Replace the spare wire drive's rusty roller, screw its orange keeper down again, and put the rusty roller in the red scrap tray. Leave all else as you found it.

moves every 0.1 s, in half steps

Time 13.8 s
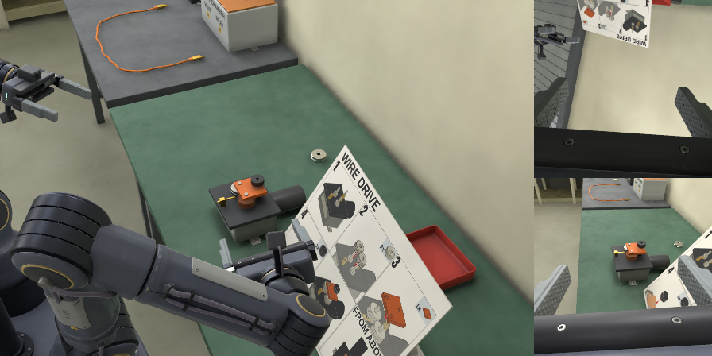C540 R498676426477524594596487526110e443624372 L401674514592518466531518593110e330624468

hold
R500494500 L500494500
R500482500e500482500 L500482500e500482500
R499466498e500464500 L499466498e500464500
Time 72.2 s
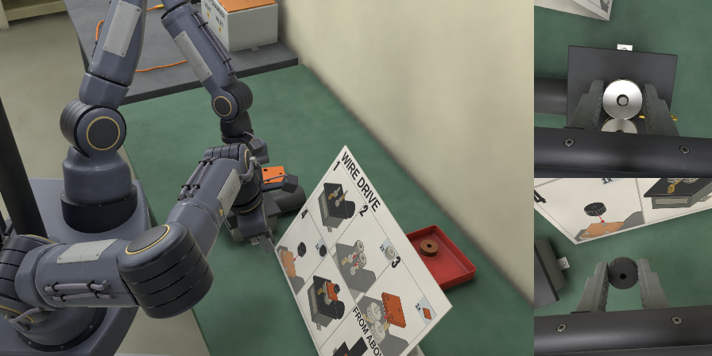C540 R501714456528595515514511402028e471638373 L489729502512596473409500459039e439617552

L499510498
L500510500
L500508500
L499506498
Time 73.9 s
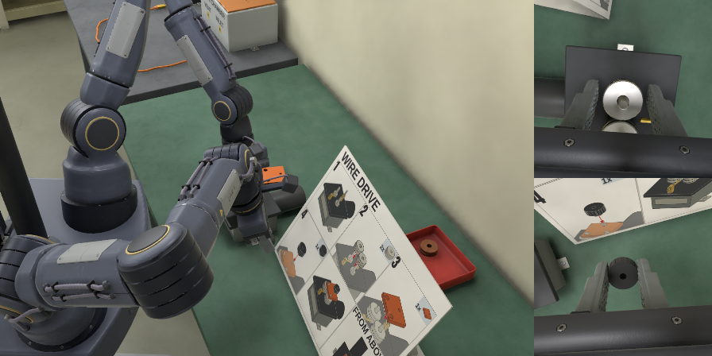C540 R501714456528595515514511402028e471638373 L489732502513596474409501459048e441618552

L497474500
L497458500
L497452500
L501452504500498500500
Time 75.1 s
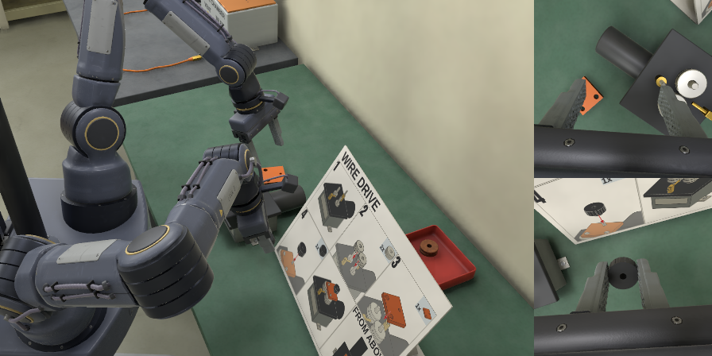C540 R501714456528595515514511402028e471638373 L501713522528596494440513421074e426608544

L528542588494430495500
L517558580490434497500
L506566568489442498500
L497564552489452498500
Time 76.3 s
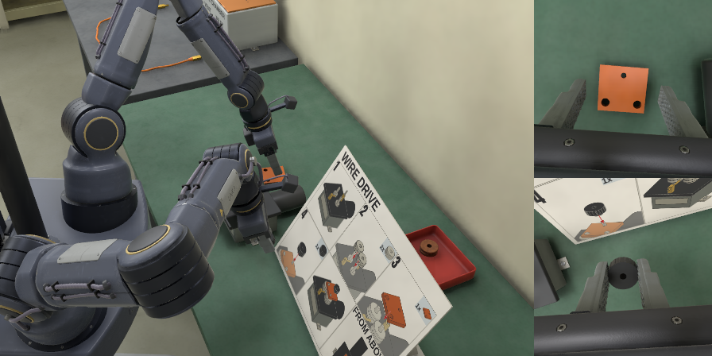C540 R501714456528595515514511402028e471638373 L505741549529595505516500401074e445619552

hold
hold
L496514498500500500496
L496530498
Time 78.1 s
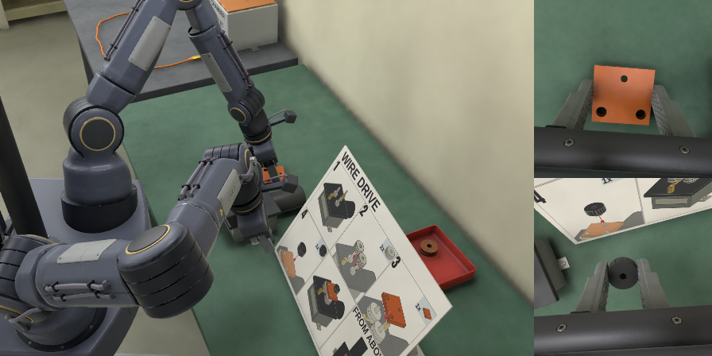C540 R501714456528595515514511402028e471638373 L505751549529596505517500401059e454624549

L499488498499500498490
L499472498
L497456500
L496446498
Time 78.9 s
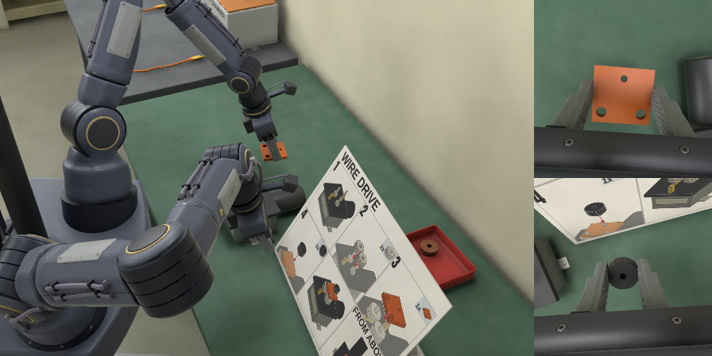C540 R501714456528595515514511402028e471638373 L504729547530595505518500402059e437615550

L483430440500488500500
L477440415499484498500
L470452400499480498500
L467460395500480500500
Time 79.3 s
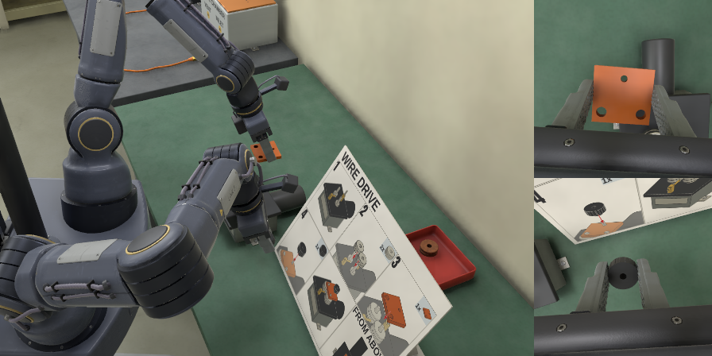C540 R501714456528595515514511402028e471638373 L500718532529595508528499404059e428607541

L462470399500482500500
L461482407498484501500
L467502429498488501500e518502494
L479526458500492500500
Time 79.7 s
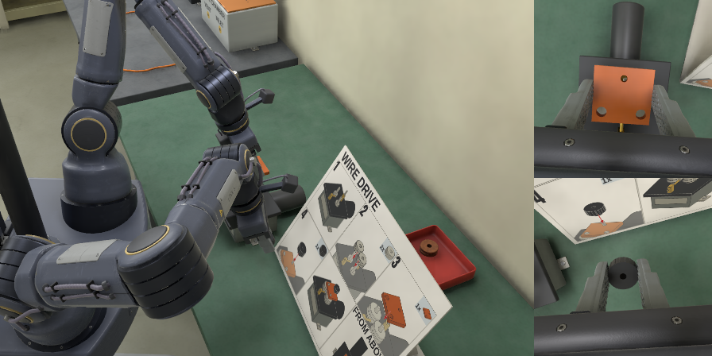C540 R501714456528595515514511402028e471638373 L492715512528595512540500408059e428605537

L491536484
L496528495
L497516500498500501500
hold
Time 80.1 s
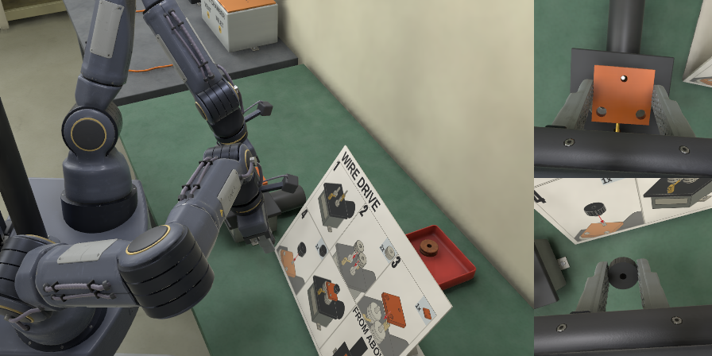C540 R501714456528595515514511402028e471638373 L492720510527595512541499409059e434607537

hold
L497498500
hold
L497500500502500499500
L498502501
L498504501
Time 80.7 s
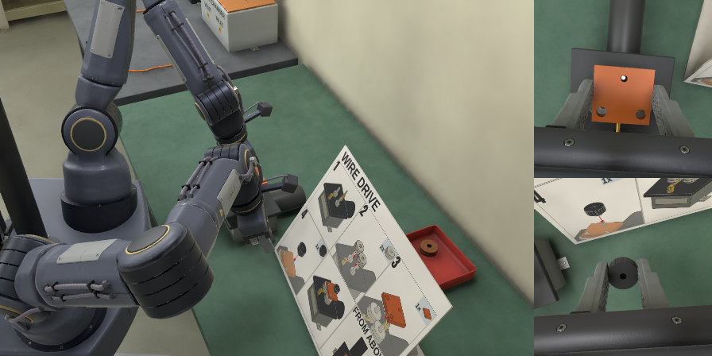C540 R501714456528595515514511402028e471638373 L492721511528595512541500409059e434607537

L497506500
L497508500
L499510498
L499510498
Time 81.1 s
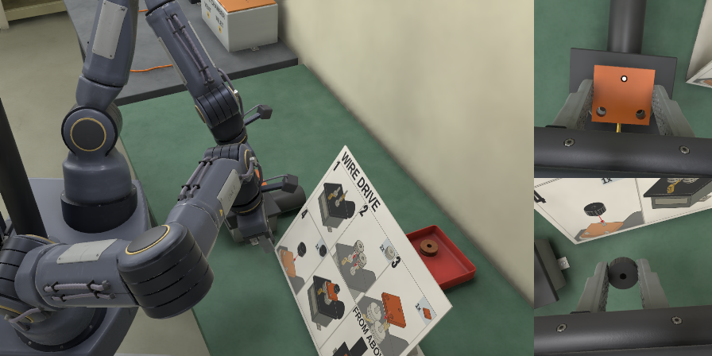C540 R501714456528595515514511402028e471638373 L492723511528595512541500409059e436608537

L497508500
L497506500
L497508500
L499510498
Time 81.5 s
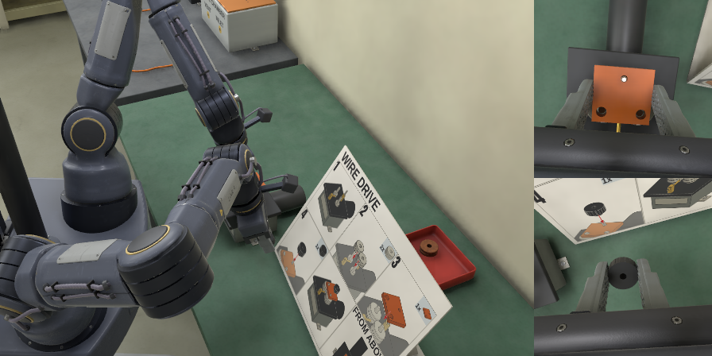C540 R501714456528595515514511402028e471638373 L492725511528595512541500409059e438608537

L499508498
L498508501
L498508501
L499506498500500500500
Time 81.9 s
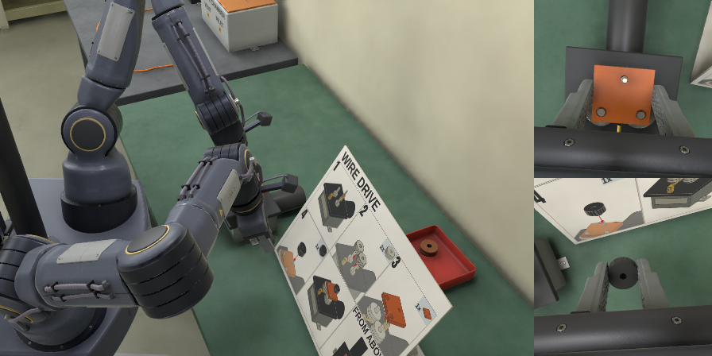C540 R501714456528595515514511402028e471638373 L492727511528595512541500409059e440609537

L499502498
hold
hold
L498500501500500500511
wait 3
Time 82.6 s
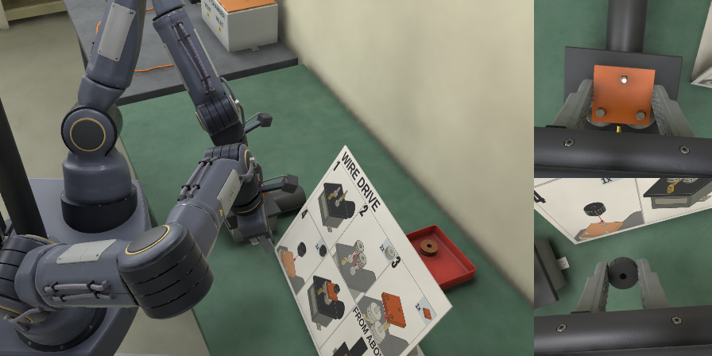C540 R501714456528595515514511402028e471638373 L492727511528595512541500409063e441609537

hold
hold
L498488497
L498472497
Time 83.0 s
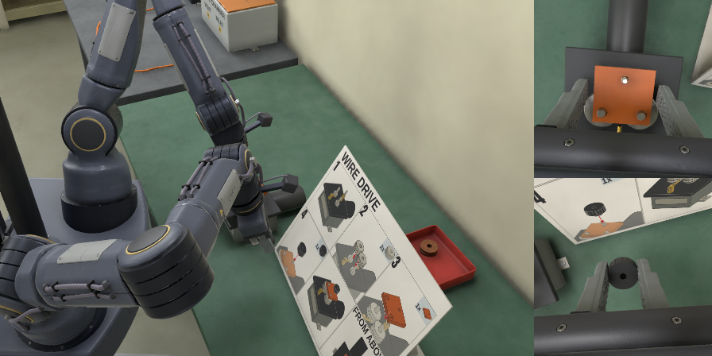C540 R501714456528595515514511402028e471638373 L492727511527595512541500409070e440609537

L501456502499498498500
L506446508497494500500
L519448518496484498500
L532460533491472494500
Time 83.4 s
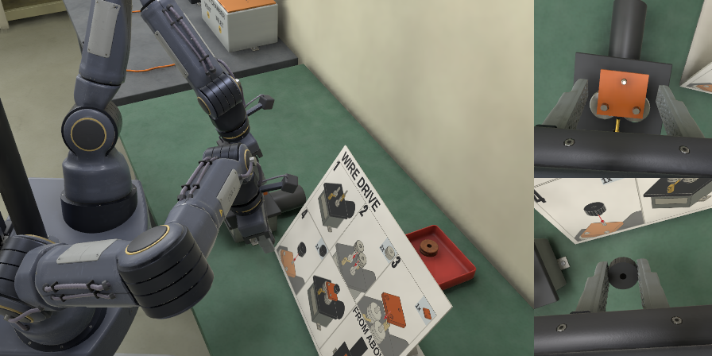C540 R501714456528595515514511402028e471637373 L494716513528595512546498411070e431606537

L549466549487462492500
L558466564484454492500
L563462575483448490500
L565460581483446490500
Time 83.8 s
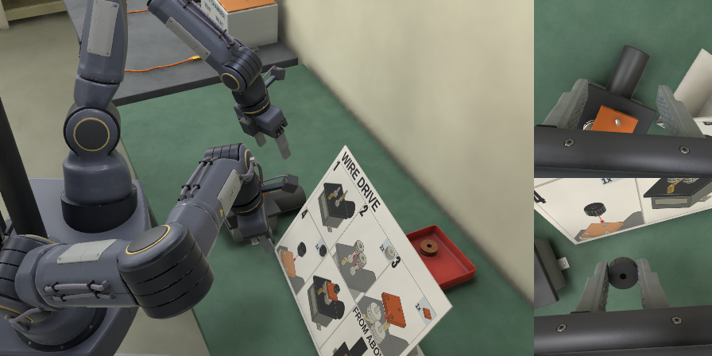C540 R501714456528595515514511402028e471638373 L506709525529595511572485432070e429606539

R499496508500496500500 L568458589484442489500
R500494527499488498500 L566458588486444491500
R501492552496478498500 L563458588486446491500
R499490573495470496500 L562458586487448492500
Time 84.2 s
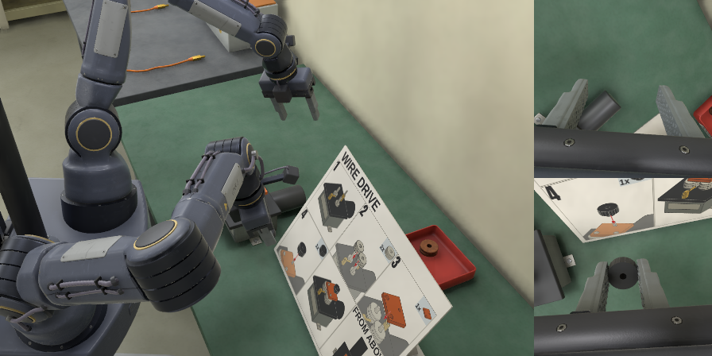C540 R502713460528595516520510403028e473638377 L519701542531594512590475465070e433608541

R496488592493462498500e540524570 L553464578490454493500
R494488606492454499500 L545468567491462492500
R491488619491450502500 L533472555492468493500e522516516
R488490618488452504500 L523480540494476495500
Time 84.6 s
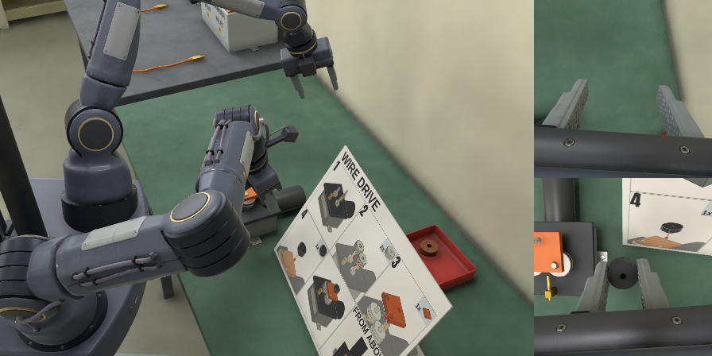C540 R501711484522596518553504415028e482643396 L531693560531594514595468500070e439612544

R485494614482452509500 L516484528496484495500
R482500600478458514500e508538634 L509488516499490498500
R478504584476462518500e498542628 L503490508500494497500
R477512562479470518500 L501496502
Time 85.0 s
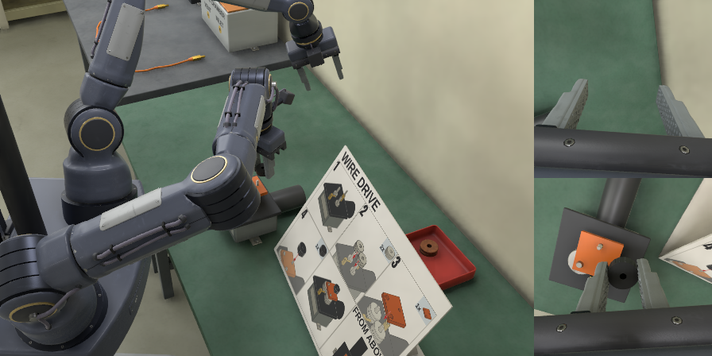C540 R498711506507599507577499436028e483651424 L534691564532594515594467510070e440613545

R477522540485480514500
R488536517492490506500 L498498497
R495538504
R497530500
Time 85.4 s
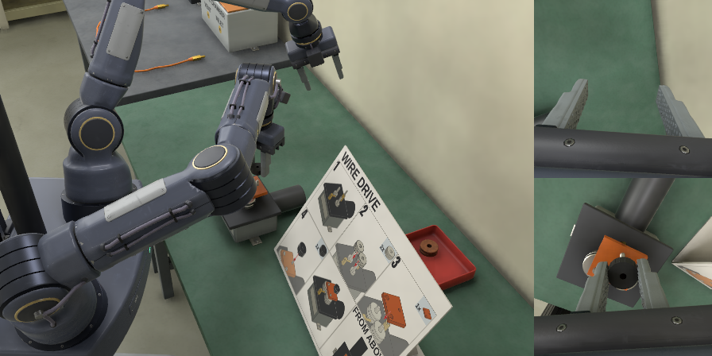C540 R495718512500600500583500444028e482656435 L534691564532593515594466510070e440613545

R499516498
R499506498
hold
hold
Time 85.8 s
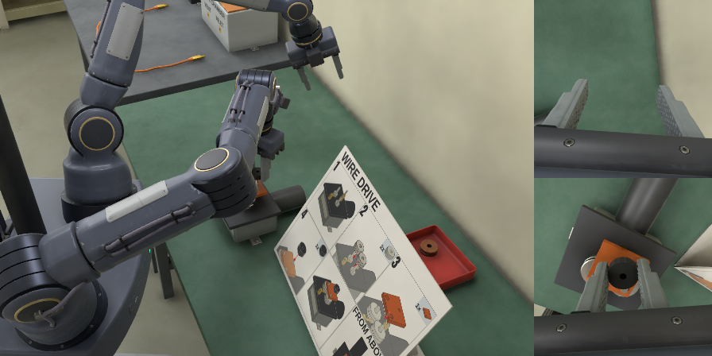C540 R495720512500600500583500444028e483657435 L534691564532593515594466510070e440613545

hold
hold
hold
hold
L498496497
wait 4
R498502497501500502500
R498506497
R498508497
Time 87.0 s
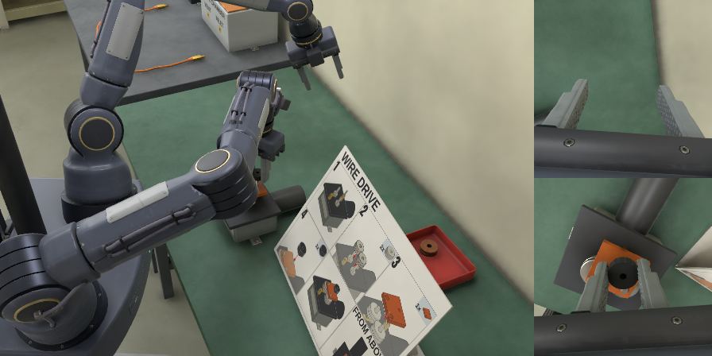C540 R495721512500600500583501444028e483658435 L534691564532593515594466510070e440613545

R496508498
R496506498
R498506497
R499508498
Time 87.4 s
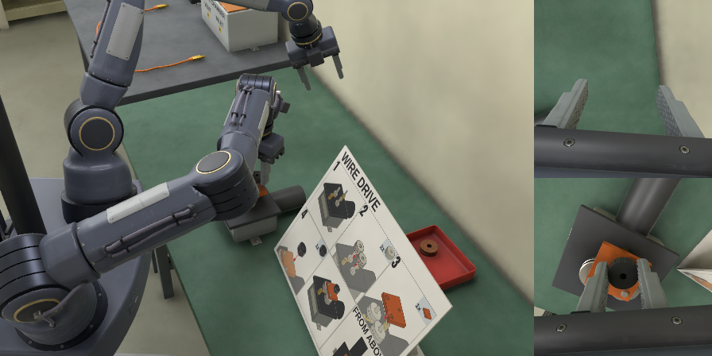C540 R495723512500600500583501444028e483658435 L534691564532593515594466510070e440613545

R499508498
R499506498
R498504497
hold
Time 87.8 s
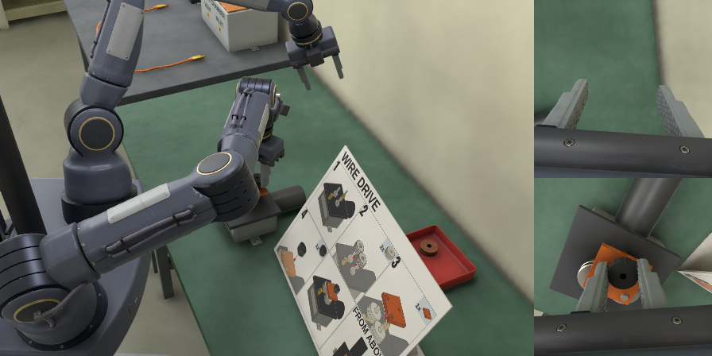C540 R495724512500600500583500444028e483659435 L534691564532593515594466510070e440613545

R499500498500500500500
hold
hold
R499500498500546500500e500502503
R499500498500592500500
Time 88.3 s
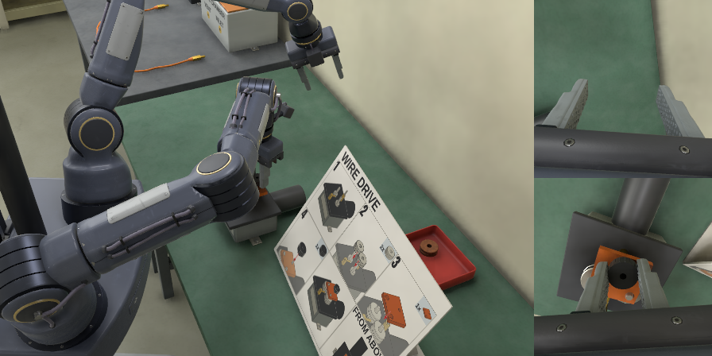C540 R495724512500600500575500434028e483659435 L534691564532593515594466510070e440613545

R499500498500608500500
R499500498500610500500e495488506
R497500500500612500500
R497500500498610501500
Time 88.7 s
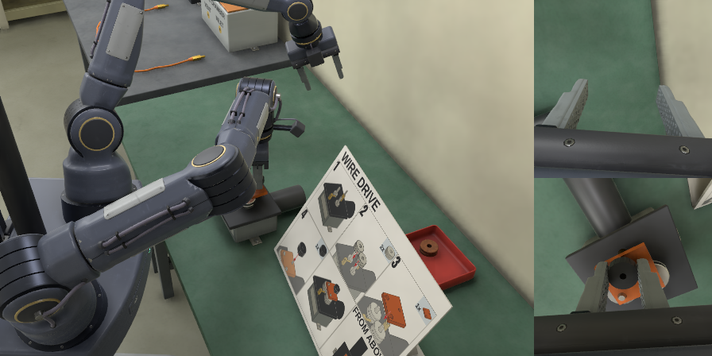C540 R495724512500600500493500400028e482656435 L534691564532593515594466510070e440613545

R497500500498608501500e493490508
R497500500499610498500
R497500500499612498500
R498500501498612501500e492488509
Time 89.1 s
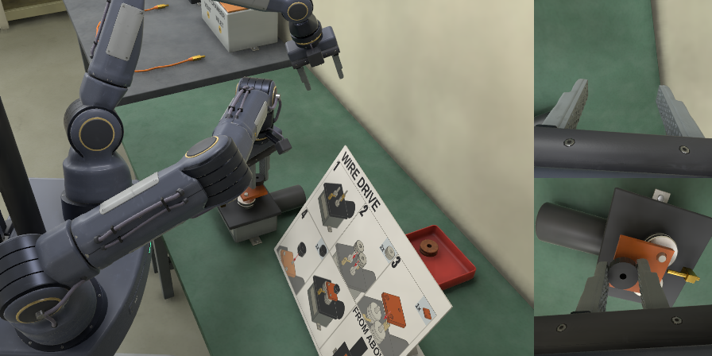C540 R495724512500600500422500437028e480652436 L534691564532593515594466510070e440613545

R498500501498612501500
R498500501500610500500
R498500501500608500500e490486510
R498500501500610500500
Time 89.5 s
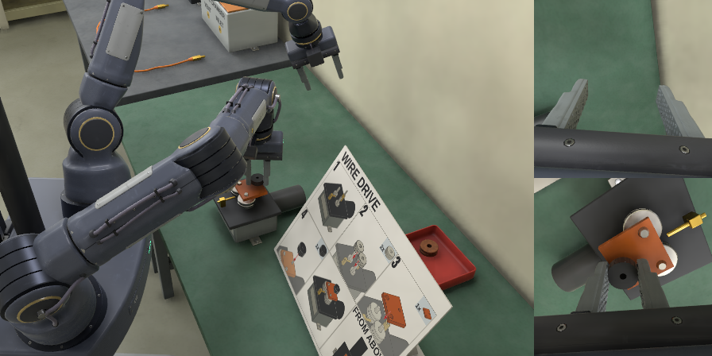C540 R494724512500600500400500504028e478648437 L534691564532593515594466510070e440613545

R498500501500612500500
R500500500500608500500e490488510
R500500500500610500500
R500500500500612500500
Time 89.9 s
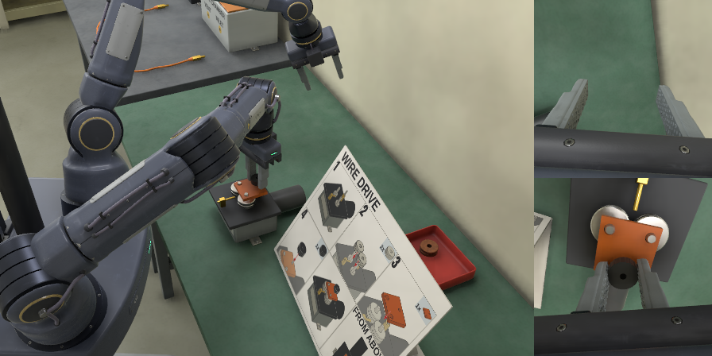C540 R494724512500600500443500582028e475644439 L534691564532593515594466510070e440613545

R500500500500614500500e488488514
R500500500500610500500
R500500500500610500500
R500500500499610498500
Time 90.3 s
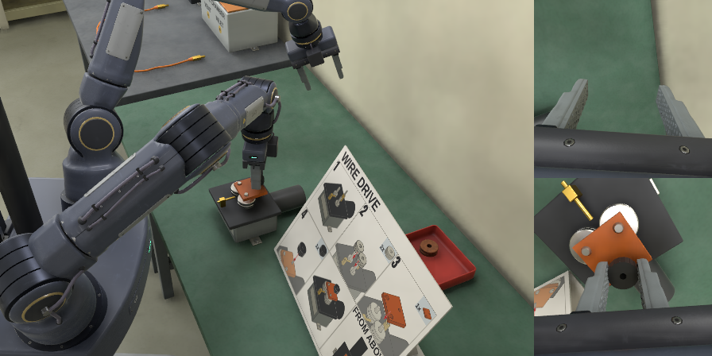C540 R494725512499600500522500598028e472641441 L534691564532593515594466510070e440613545

R500500500499612498500
R500500500499602498510e486490511
R502500499499564498508
R502500499500524500500
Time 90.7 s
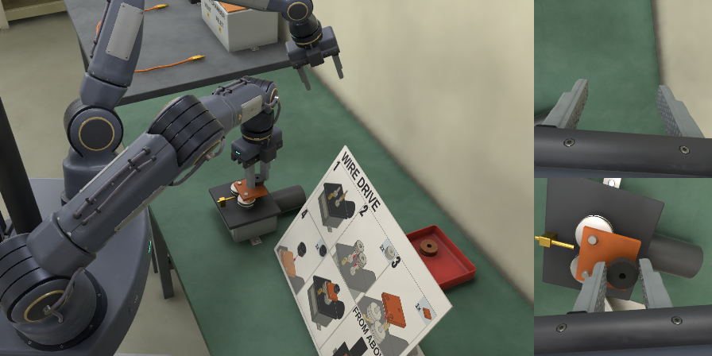C540 R495725512500600500572500569038e469638443 L534691564532593515594466510070e440613545

R499500498
R496498498500492500500
R496498498500452500500
R498498497500412500500
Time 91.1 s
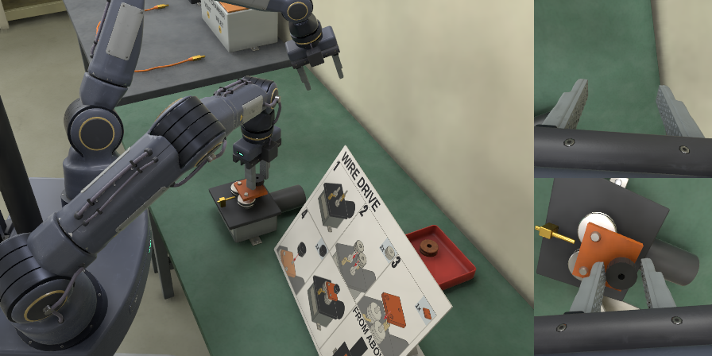C540 R495725512499600500555500583036e470639443 L534691564532593515594466510070e440613545

R498498497500394500500
R498498497500390500500
R499500498502390499500e520522490
R499498498502388499500
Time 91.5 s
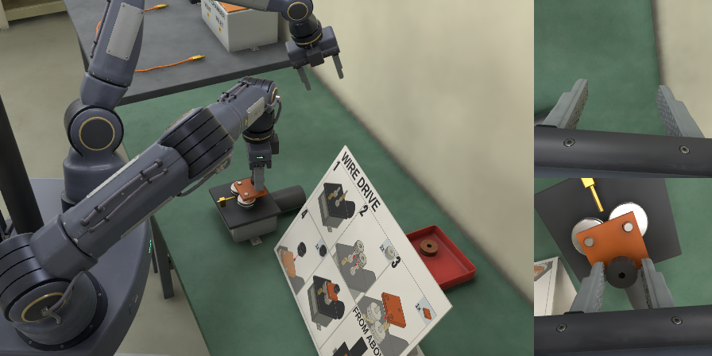C540 R495725512500600500476500597036e473642440 L534691564532593515594466510070e440613545

R498498497500392500500
R496498498500392500500e517524492
R499500498500390500500
R499498498500390500500
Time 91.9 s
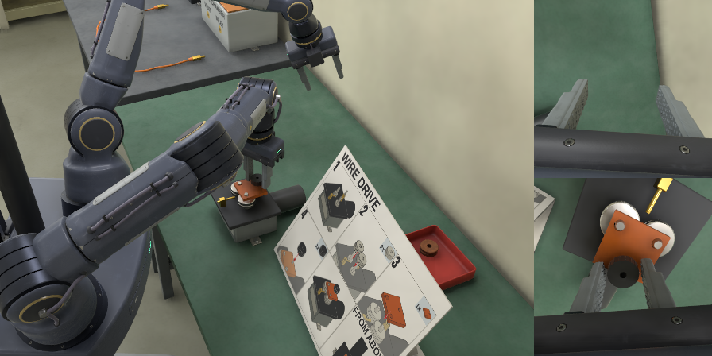C540 R495725512499600500413500549036e477646438 L534691564532593515594466510070e440613545

R499498498500392500500
R497498500502390499500e514522492
R496498498502388499500
R498500497500392500500
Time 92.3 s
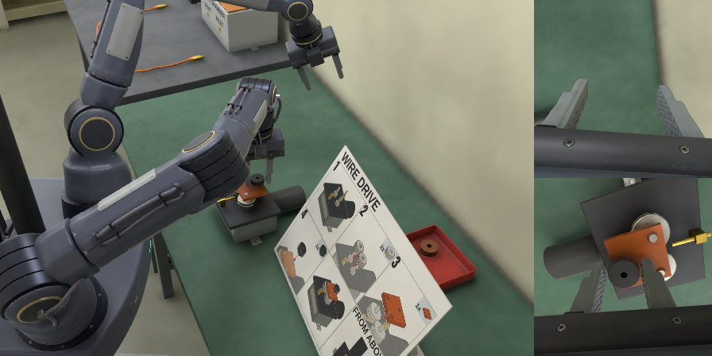C540 R495725512500600500405500470036e479650437 L534691564532593515594466510070e440613545

R499500498500390500500
R499498498500390500500e510522497
R498498497500392500500
R498498497500390500500
